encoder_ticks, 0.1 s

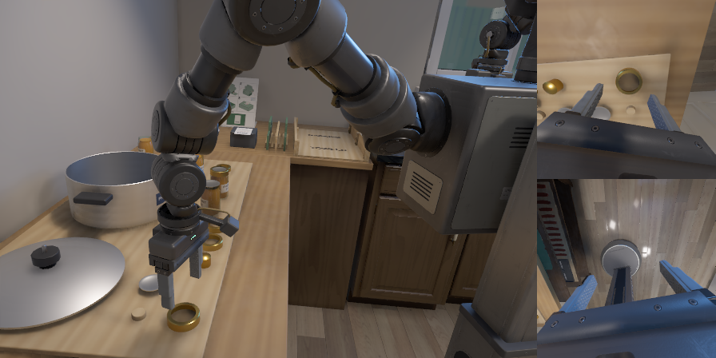R joints 140 28 -97 131 -71 43 -162, 351 -160 337, 0 0 -100, 0 -100 0, 110. L joints 42 138 -105 121 -32 9 133, -15 639 86, 1 -1 -100, -87 49 -1, 78. Torso joints 746. Base. Camera -547 598 508, 91 -17 -37, -16 -99 7
3636,2364,943,3540,1243,2541,208,110,2530,3621,859,3420,1683,2150,3560,78,746,0,0,2048

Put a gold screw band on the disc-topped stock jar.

3636,2364,943,3540,1243,2540,208,110,2533,3625,851,3420,1685,2144,3566,78,746,0,0,2048
